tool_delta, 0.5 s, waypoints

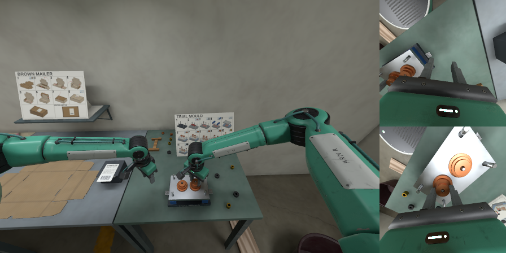R 30 602 353, 1 100 0, -79 1 61, 34. L -198 561 347, 0 100 0, -79 -1 61, 45. Base. Camera 718, 0 59 81, 100 0 0

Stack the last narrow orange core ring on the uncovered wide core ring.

R500500510500499500466 L500500500500500500500 B500500500
